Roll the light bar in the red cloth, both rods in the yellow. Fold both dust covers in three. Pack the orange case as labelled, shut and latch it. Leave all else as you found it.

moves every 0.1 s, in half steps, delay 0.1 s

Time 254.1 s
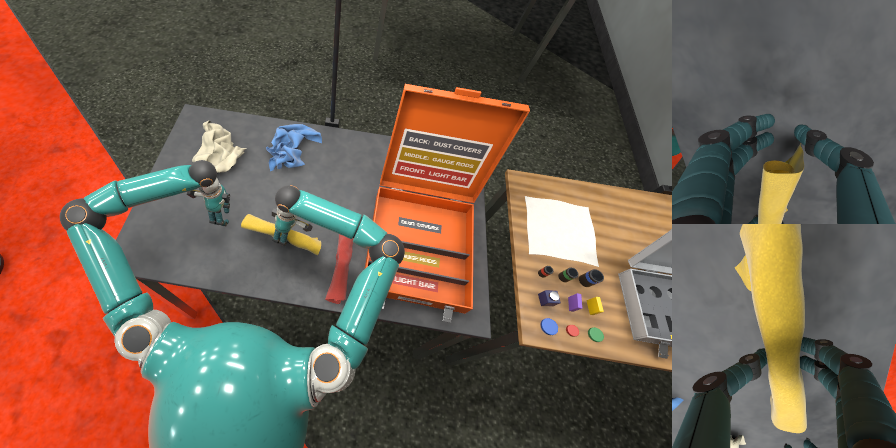C563 R471759375486599506460500408029t500477646i512523647m488523647e546710339 L421756389501600500519499598022t500520645i512482646m488481647e355694352

R503494489500536500500e506488494 L501498495
R505496490500536500500e505482492 L503500493
R503496489500536500500 L505500492
R503496489500538500500 L506500491
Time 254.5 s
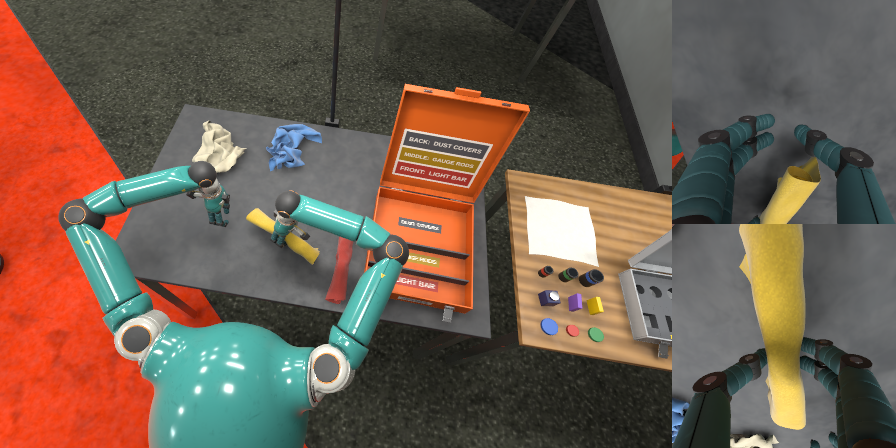C563 R471758373488599509440500420029t500477646i512523647m488523647e547708338 L421756388500600500519500598022t500520645i512482646m488481647e355693352

R503496489500538500500 L508498493
R505498490500536500500 L506500494
R503496489500536500500 L505500492
R503496489500538500500 L506500491
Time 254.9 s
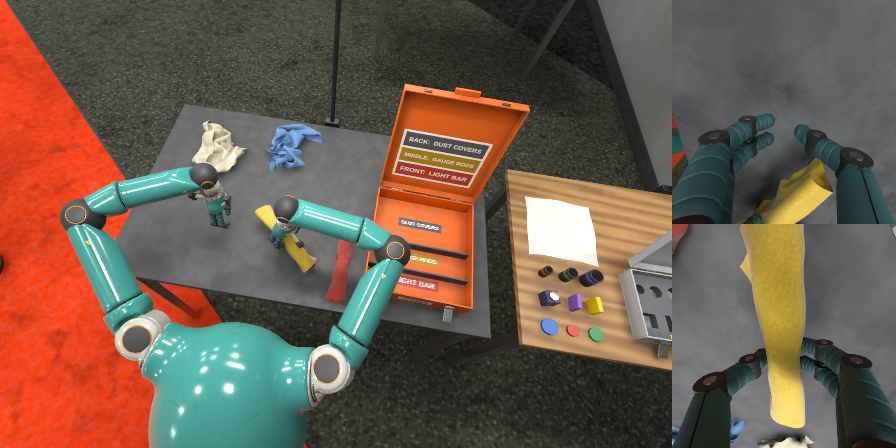C563 R472758371491599512418500443029t500477646i512523647m488523647e548706337 L422755386500600500519500598022t500520645i512482646m488481647e355693352

R503498489500538500500 L506500491
R503498489502536499500 L506500494
R503496489502536499500 L506500494
R503496489500536500500e496484498 L505500492
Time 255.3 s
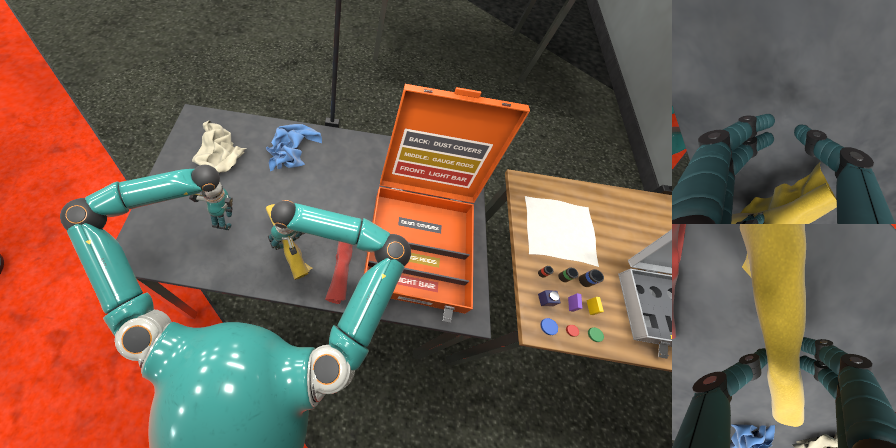C563 R473759368495599515406500467029t500477646i512523647m488523647e547704337 L424756385500600500519500598022t500520645i512482646m488481647e356693352

R503496489500536500500 L505498492
R503496489500538500500i500473489 L505500492
R503498489500538500500 L506502491
R503496489500536500500 L508500493
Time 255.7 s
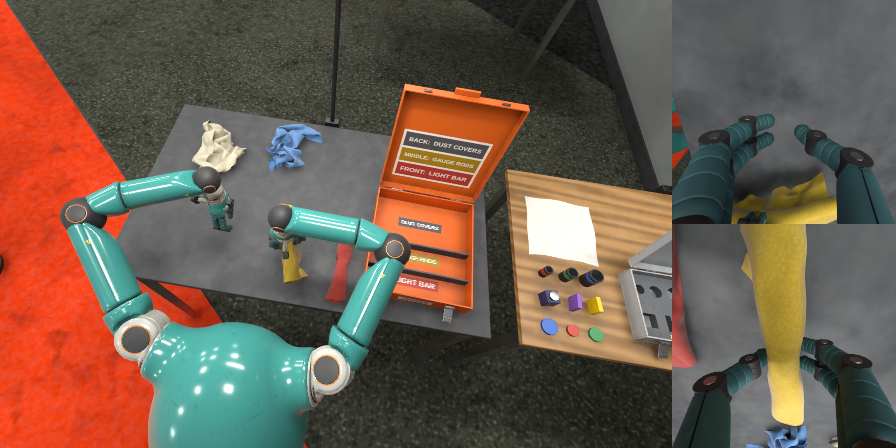C563 R473759367498599515400500491029t500477646i512523647m488523647e547702336 L425756383500600500519500598022t500520645i512482646m488481647e356692352

R503496489502536499500 L506498494
R503496489502534499500 L506498494
R501496495500522500500
L501500497
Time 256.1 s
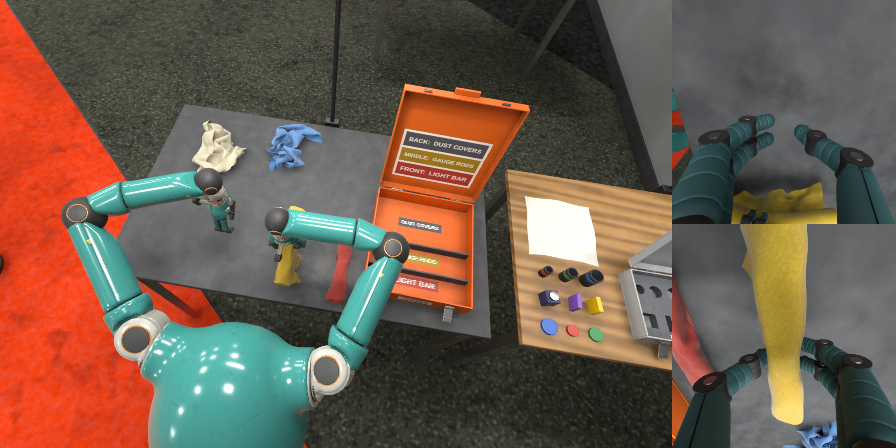C563 R474759364502599516401500516029t500477646i512523647m488522647e545701336 L426755382500600500519500598022t500520645i512482646m488481647e357692352

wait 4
L500500500
R502498499
R507504496
R513510494
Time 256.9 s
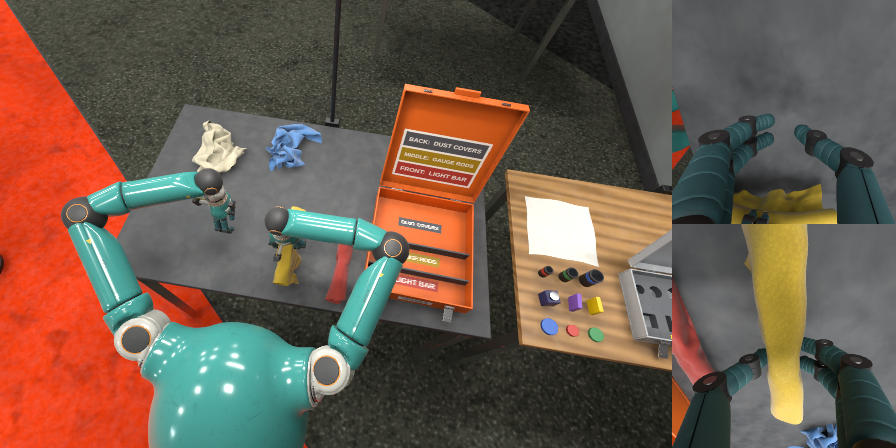C563 R474759364503599515402500517029t500477646i512523647m488522647e545701337 L426755382500600500519500598022t500520645i512482646m488481647e357692352

R517512494
R517512494
R517514494e517500490
R519514496
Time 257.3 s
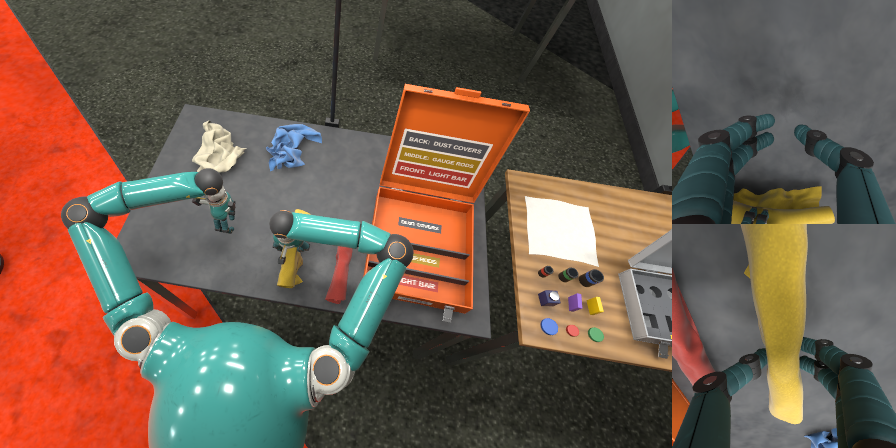C563 R477762363502599515402500517029t500477646i512523647m488522647e549703335 L426756382500600500519500598022t500520645i512482646m488481647e357692352

R519512496
R517512494
R517514494
R517512494
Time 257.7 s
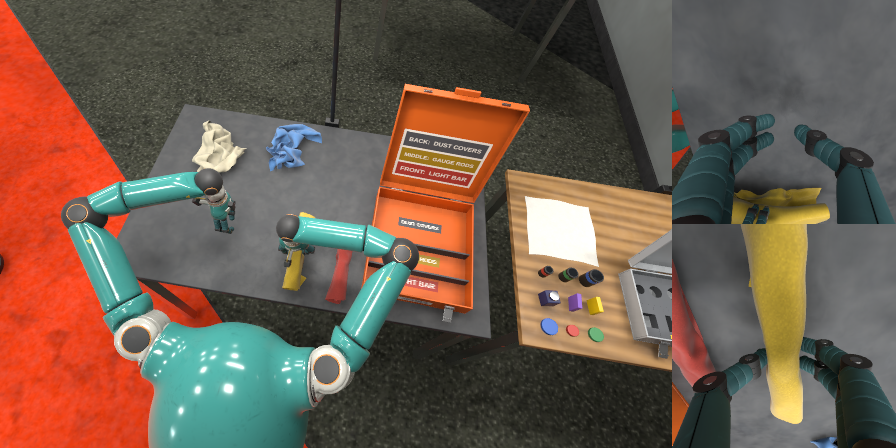C563 R481766362502599515402500517029t500477646i512523647m488522647e552704333 L426756382500600500519500598022t500520645i512482646m488481647e357692352

R520512495
R521510497497500499500
R521510497496500500500
R521510497496500500500
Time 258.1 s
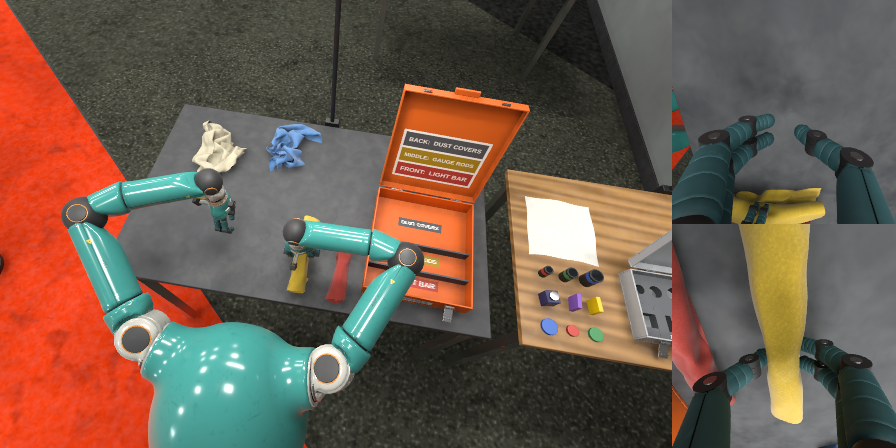C563 R486769361503599514401500517029t500477646i512523647m488522647e556706331 L426755382500600500519500598022t500520645i512482646m488481647e357692352

R523510495496500500500
R523510495496500500500
R523510495496500500500
R521510497496500500500
